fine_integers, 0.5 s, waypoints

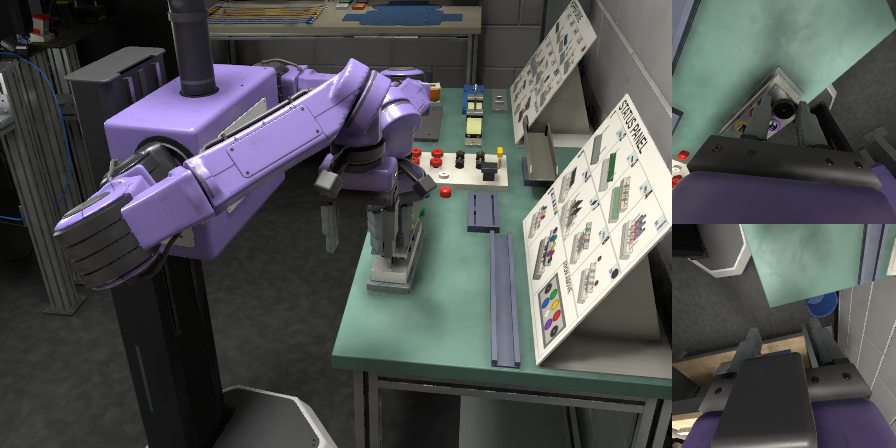R 420 -259 182, 0 0 -100, 100 6 0, 70. L 418 -94 92, 0 0 -100, -77 -64 0, 36. Camera 662 -1039 672, -29 82 -49, 95 31 -4
41976,-25942,18172,21474,22911,44,6969,41806,-9413,9237,28415,-13362,-49,3595

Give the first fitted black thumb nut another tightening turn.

41968,-25934,18180,21472,22911,44,6969,44402,-6900,13718,26920,-16159,-49,3595
